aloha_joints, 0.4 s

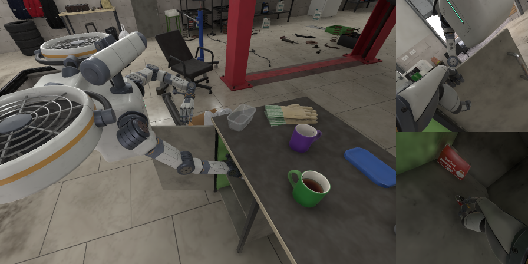R joints 31 -1 4 33 -14 -17 12, 576 -182 0, 17 -2 -98, 98 -8 18, 0, tips 32 78 95, 29 112 120, 5 40 64, -10 38 59, -22 38 55. L joints 63 69 -86 100 147 -76 -106, 286 152 269, -21 -45 -87, 37 79 -50, 50, tips 15 -14 124, 21 -79 125, 4 -79 125, -12 -80 122, -27 -82 109. Torso joints 348. Camera 165 -668 922, 17 72 -67, 96 -28 -5
[1.098, 1.206, -1.506, 1.738, 2.558, -1.321, -1.844, 0.52, 0.015, -0.014, 0.124, 0.021, -0.079, 0.125, 0.004, -0.079, 0.125, -0.012, -0.080, 0.122, -0.027, -0.082, 0.109, 0.534, -0.022, 0.071, 0.580, -0.241, -0.296, 0.210, 0.00, 0.032, 0.078, 0.095, 0.029, 0.112, 0.120, 0.005, 0.040, 0.064, -0.010, 0.038, 0.059, -0.022, 0.038, 0.055, 0.348]

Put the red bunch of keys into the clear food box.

[1.098, 1.206, -1.506, 1.737, 2.558, -1.321, -1.843, 0.52, 0.015, -0.015, 0.124, 0.021, -0.079, 0.125, 0.004, -0.080, 0.125, -0.012, -0.080, 0.122, -0.027, -0.083, 0.109, 0.289, -0.010, 0.032, 0.946, -0.147, -0.428, 0.154, 0.00, 0.032, 0.078, 0.095, 0.028, 0.106, 0.122, 0.005, 0.040, 0.064, -0.010, 0.038, 0.059, -0.022, 0.037, 0.055, 0.348]
